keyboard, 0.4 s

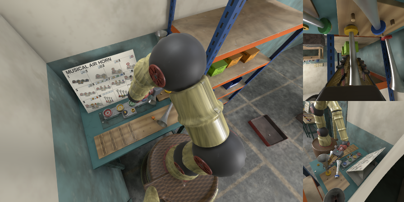R 114 627 528, 70 34 63, -66 -4 75, 24. Camera 775, 0 86 51, 100 0 0

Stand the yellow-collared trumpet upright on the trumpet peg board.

> f1 z26
